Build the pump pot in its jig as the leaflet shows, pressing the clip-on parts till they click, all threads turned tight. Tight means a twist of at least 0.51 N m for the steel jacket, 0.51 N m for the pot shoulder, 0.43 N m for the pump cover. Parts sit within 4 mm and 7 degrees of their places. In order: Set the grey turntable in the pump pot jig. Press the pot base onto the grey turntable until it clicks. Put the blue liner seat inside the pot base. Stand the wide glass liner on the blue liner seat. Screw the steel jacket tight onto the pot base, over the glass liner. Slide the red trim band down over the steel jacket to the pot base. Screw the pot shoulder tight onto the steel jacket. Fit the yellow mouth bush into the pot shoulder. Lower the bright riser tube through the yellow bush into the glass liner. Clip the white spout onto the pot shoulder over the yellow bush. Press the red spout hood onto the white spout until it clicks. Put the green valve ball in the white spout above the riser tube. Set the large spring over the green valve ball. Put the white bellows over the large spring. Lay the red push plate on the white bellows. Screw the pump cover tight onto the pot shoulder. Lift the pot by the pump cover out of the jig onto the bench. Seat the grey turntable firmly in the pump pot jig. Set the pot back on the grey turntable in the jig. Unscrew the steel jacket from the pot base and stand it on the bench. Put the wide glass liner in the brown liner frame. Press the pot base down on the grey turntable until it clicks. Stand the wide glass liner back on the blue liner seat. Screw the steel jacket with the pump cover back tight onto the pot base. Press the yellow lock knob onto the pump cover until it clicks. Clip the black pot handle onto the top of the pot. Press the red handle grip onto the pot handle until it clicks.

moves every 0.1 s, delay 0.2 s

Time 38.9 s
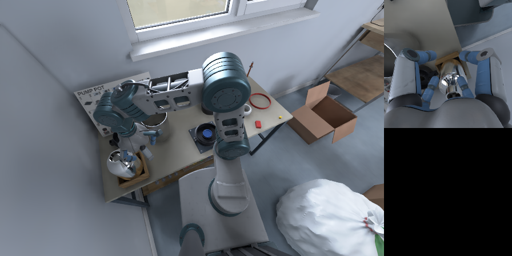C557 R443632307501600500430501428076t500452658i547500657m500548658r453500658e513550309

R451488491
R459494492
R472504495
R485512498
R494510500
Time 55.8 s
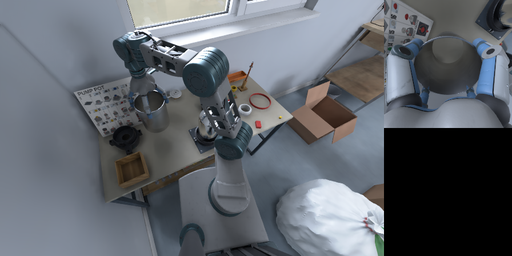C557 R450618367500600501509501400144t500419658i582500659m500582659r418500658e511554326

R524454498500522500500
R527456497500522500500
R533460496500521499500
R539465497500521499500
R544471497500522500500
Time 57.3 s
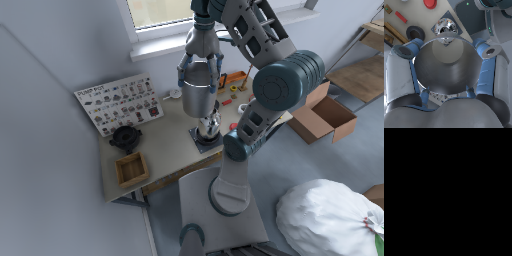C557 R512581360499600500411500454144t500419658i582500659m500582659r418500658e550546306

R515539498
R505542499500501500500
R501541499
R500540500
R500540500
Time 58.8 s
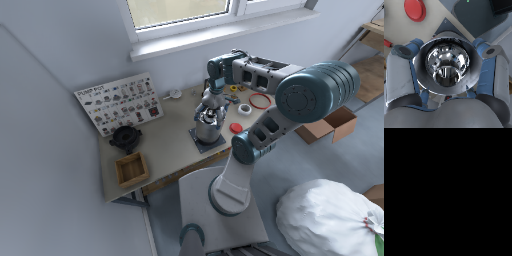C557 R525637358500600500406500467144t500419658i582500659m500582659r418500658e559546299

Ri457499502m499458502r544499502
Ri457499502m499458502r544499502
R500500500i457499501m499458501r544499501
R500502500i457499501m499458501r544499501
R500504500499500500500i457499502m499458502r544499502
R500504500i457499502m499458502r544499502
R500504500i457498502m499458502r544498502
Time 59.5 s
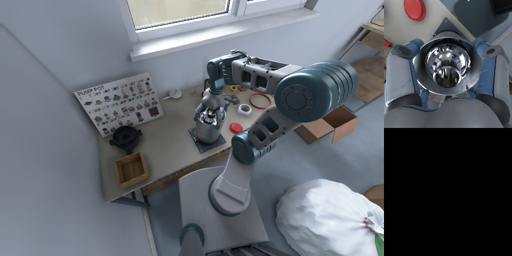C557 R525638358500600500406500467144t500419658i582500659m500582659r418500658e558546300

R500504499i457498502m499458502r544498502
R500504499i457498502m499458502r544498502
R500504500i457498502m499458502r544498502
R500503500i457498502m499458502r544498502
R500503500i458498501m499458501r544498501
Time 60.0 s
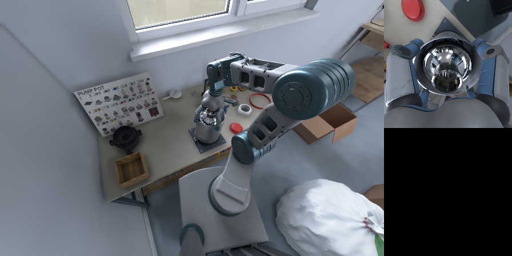C557 R525641358500600499406500467144t500419658i582500659m500582659r418500658e558546301

R500499500i457498501m499458501r544498501
Ri457498502m499458502r544498502
Ri458498502m499458502r544498502
Ri458498502m499458502r544498502
Ri458498502m499458502r544498502
Ri458498502m499458502r544498502
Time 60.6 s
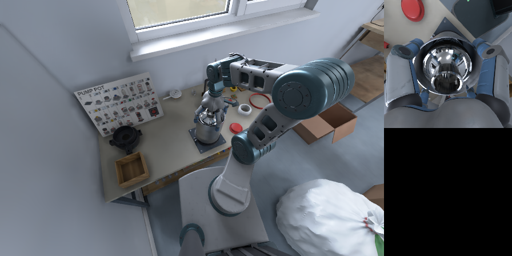C557 R525641358500600500406500467144t500419658i582500659m500582659r418500659e558546301

R500499500500507500500i458498501m499458501r544498501
R500500500500526500500i458498501m499458501r544498501
R500501500500544500500i458498502m499458502r544498502
R500501500500551500500i458498502m498458502r544498502
R500501500500552500500i458498502m498458502r544498502
R500501500500552500500i458498502m498458502r544498502
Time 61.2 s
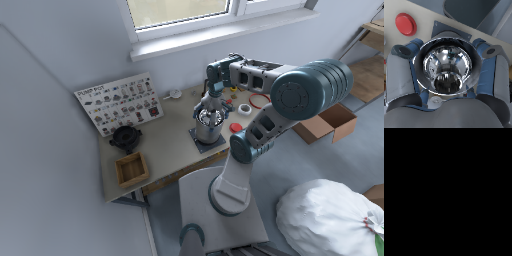C557 R525641358500600500402500521144t500419658i582500659m500582659r418500658e556546300

R500501500500552500500i458498502m498458502r544498502
R500501500500552500500i458498502m498458502r544498502
R500501500500552500500i458498502m498458502r544498502
R500501500500552500500i458498502m498458502r544498502
R500500500500552500500i458498502m498458502r544498502
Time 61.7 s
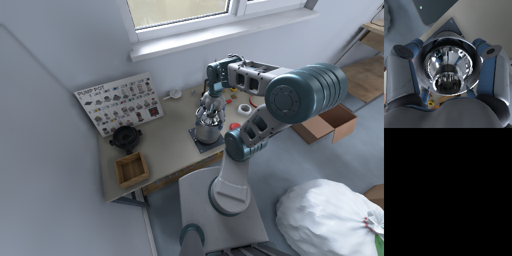C557 R525641358500600500464500593144t500419658i582500659m500582659r418500658e552547298

R500500500500552500500i458498502m498458502r544498502
R500500500500552500500i458498502m498458502r544498502
R500500500500552500500i458498502m498458502r544498502
R500500500500552500500i458497502m498458502r544497502
R500500500500552500500i458497502m498458502r544497502
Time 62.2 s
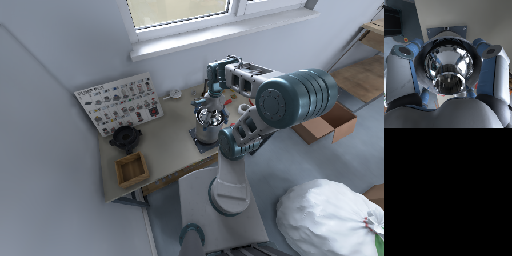C557 R525641358500600500558500582144t500419658i582500659m500582659r418500659e547547296

R500500500500552500500i458497502m498458502r544497502
R500500500500552500500i458497502m498458502r544497502
R500501500500552500500i458497502m498458502r544497502
R500501500500551500500i458497502m498458502r544497502
R500500500500551500500i458497502m498458502r544497502
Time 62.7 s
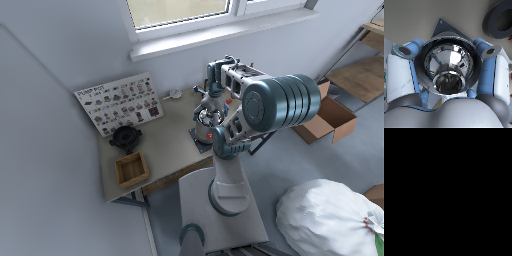C557 R525642358500600500600500497144t500419658i582500659m500582659r418500658e538548293

R500500500500552500500i458497502m498458502r544497502
R500500500500552500500i458497502m498458502r544497502
R500500501500552500500i458497502m498458502r544497502
R500500501500545500500i458497502m498458502r544497502
R500500500500526500500i458497502m498458502r544497502
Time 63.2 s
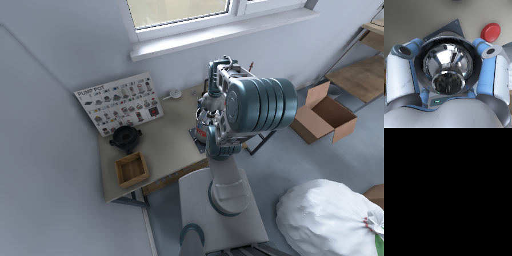C557 R525642358500600500554500416144t500419658i582500659m500582659r418500659e529548292

Ri458497502m498458502r544497502
Ri458497502m498458502r544497502
Rt500528503i458497502m498458502r544497502
R500501500t500518502i472498503m498473503r529498503
Rt500504501i494500502m500494502r507500502
Rt500498500i502500500m500502500r498500500
Rt500497500i503500500m500503500r496500500
Rt500493500i506500500m500506500r494500500
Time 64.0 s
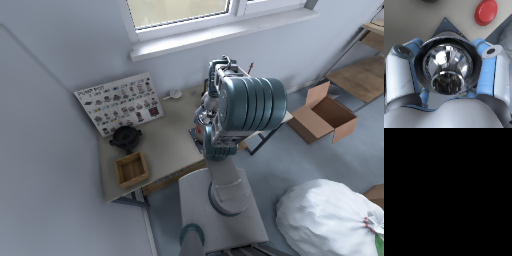C557 R525642358500600500533499406148t500417658i584500658m500584659r416500658e526548293

Rt500491500i508500500m500509500r492500500
Ri508500499m500509499r492500499
Rt500497500i504500500m500504499r497500500
R501499500500494500500i501500500
R500500500500474500500i499500500m500498500r501500500
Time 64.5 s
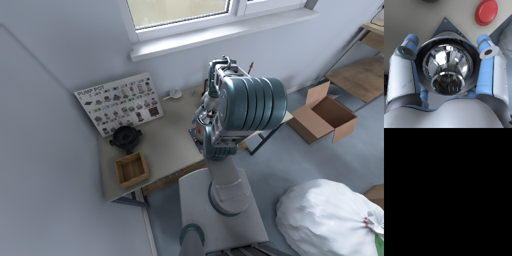C557 R525642358500600500533500406160t500407658i594500658m500594658r406500658e526548293

R500500500500456500500m500499500
R501500500500449500500
R500500500500448500500
R500500500500448500500
R500500500500448500500
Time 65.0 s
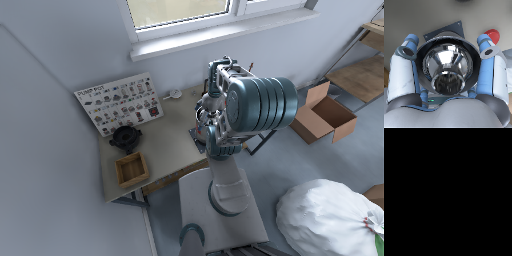C557 R525642358501600500588499453160t500407658i592500658m500592658r407500658e532548293

R500500500500449501500
R500500500500449501500
R500500500500448500500
R500500500500448500500
R500500500500448500500
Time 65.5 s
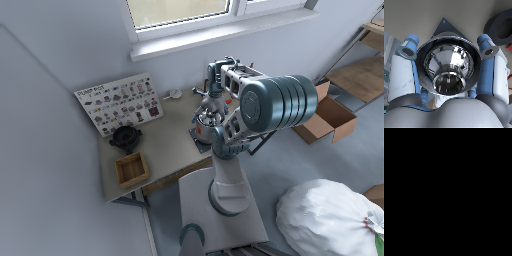C557 R525642358500600500588500547160t500407658i592500658m500592658r407500658e540548294

R501500500500449500500
R500500500500449500500e516498506
R500500501500448500500
R500500501500448500500
R500500500500449500500
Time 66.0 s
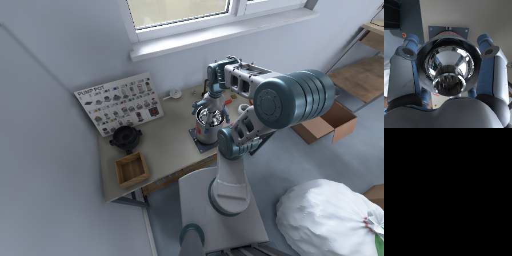C557 R525642358500600500511500599160t500407658i592500658m500592658r407500658e548547296

R500499500500449500500
R500499500500448500500
R500500500500448500500
R500500500500448500500
R500500500500448500500
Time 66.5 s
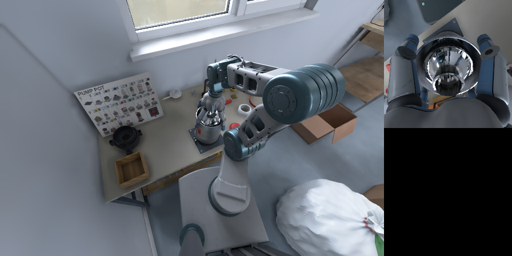C557 R525642358500600500424500565160t500407658i592500658m500592658r407500658e553547299

R500500500500449500500
R500500500500449500500
R500500500500448500500
R500500500500448500500
R500500500500455500500
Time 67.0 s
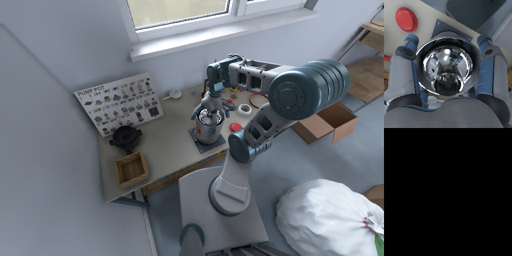C557 R525642358500600499404499473160t500407658i592500658m500592658r407500658e556546301

R500500500501474500500
hold
hold
hold
Rt500507500i492500500m500492500r508500500
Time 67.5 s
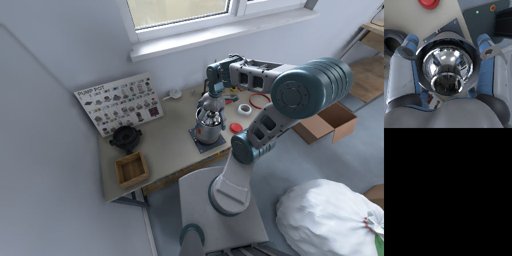C557 R525642358500600500424500435160t500407658i592500658m500592658r407500658e557546301

Rt500511500i488500500m500489500r512500500
Rt500510500m500489500r511500500
Rt500507500i497500500m500503500r511500500
R500500500t500503501i492500502m500492502r507500502
Rt500503502i491500503m500489503r508500503
Rt500504502i488500503m500485503r508500503
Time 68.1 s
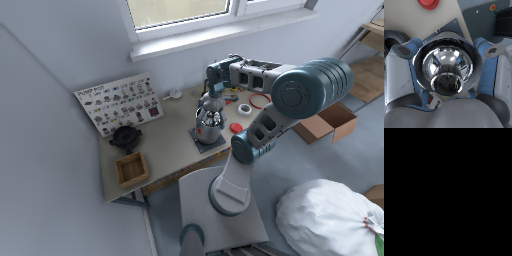C557 R525642358500600500423500436151t500417658i584500657m500587658r418500657e557546301

Rt500506502i488500503r510500503
Rt500507502i487500503m500487503r512500503
Rt500508502i486500503m500485503r514500503
Rt500509502i484500503m500484503r515500503
R500501500499507500500i482500503m500482503r517500503
R500501500499527500500t500510502i481500503m500481503r518500503
R500501500500546500500t500511502i479500503m500479503r520500503
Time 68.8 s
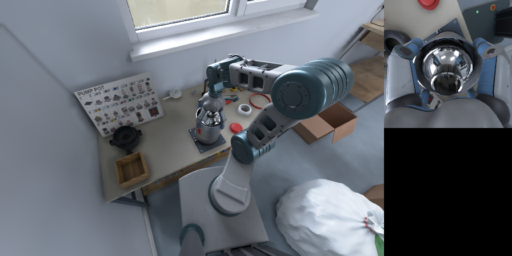C557 R525642359500600500421500439148t500417659i583500658m500584658r418500658e557546301

R500502500500554500500t500512502i478500503m500478503r521500503
R500501500499555500500t500513502i476500503m500476503r523500503
R500501500499555501500t500514503i475500504m500475504r524500504
R500501500500555501500t500515503i474500504m500473504r526500504
R500501500500555500500t500516503i472500504m500472504r527500504
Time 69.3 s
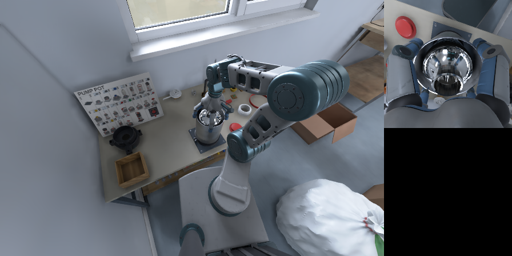C557 R525642358500600500404500528146t500418659i582500658m500583658r418500659e554546300

R500502501499555500500t500517502i470500503m500470503r529500503
R500501501500554501500t500518503i469500503m500469504r530500503
R500501500500554501500t500519503i467500503m500467504r532500503
R500501501500554501500t500520503i466500503m500466504r533500503
R500502501500554500500t500521503i464500503m500464503r535500503
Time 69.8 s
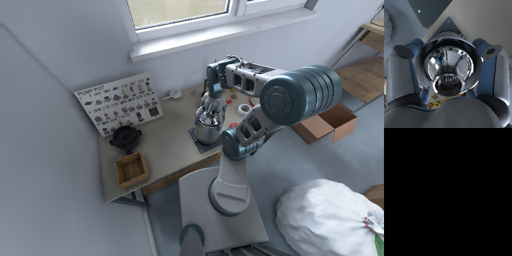C557 R525642358500600500475500597146t500418659i582500658m500583658r418500659e549547297

R500501501500554500500t500522503i463500503m501463503r536500503
R500501501500555501500t500523503i461501502m501461502r538501502
R500501501501555501500t500524503i460501502m501459502r539501502
R500501501501554500500t500525503i458501502m501458502r541501502
R500502501500554500500t500526503i457501501m501457502r542501501
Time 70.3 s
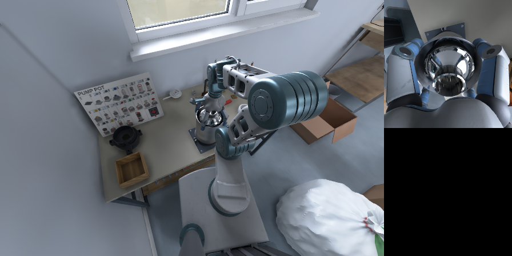C557 R525642358500600500570500572145t500418659i582500658m500583659r418500659e542548295

R501501501501554500500i456501501m501456502r543501501
R501501500501554500500
R501501500501551500500
R501501501501542500500
R500501501501533500500
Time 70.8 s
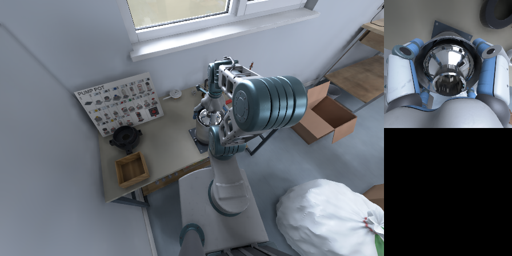C557 R525642358500600500598500480145t500419659i582500658m500583659r419500659e533548293

R500501501500526500500
R501501500500521500500
R501501500501518499500
R501501500501515499500
R501502501500513500500
